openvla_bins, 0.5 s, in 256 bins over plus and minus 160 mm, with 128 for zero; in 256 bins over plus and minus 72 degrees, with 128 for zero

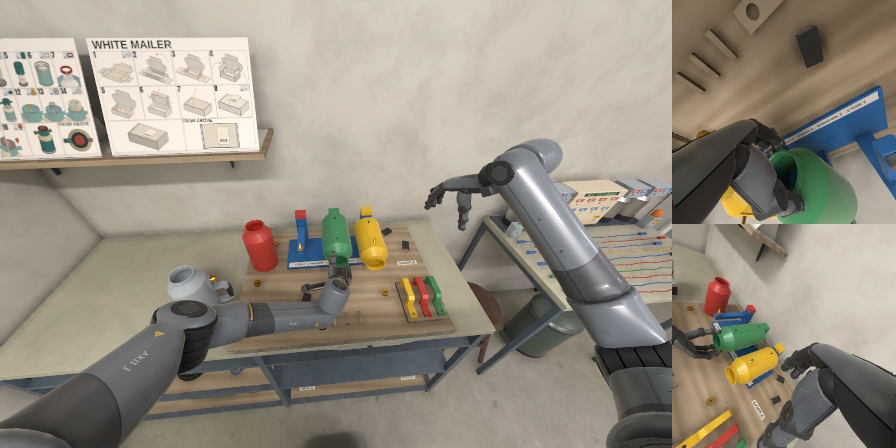R 295 -27 616, -1 75 66, -49 -58 65, 88, tips 17 -6 124, 28 99 125, 6 99 125, -17 99 122. L 2 136 831, -3 -69 73, -27 -69 -67, 59, tips 17 -10 124, 27 -83 125, 6 -88 125, -16 -81 121. Base. Head -5 41. Camera 794, 0 -75 -66

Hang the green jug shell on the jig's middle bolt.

128 128 128 128 128 128 234 128 128 128 128 128 128 128 128 128 128 128 128 128 133 132 128 127 127 118 128 128 128 128 128 128 128 128 128 128 128 128 128 128 128 128 128
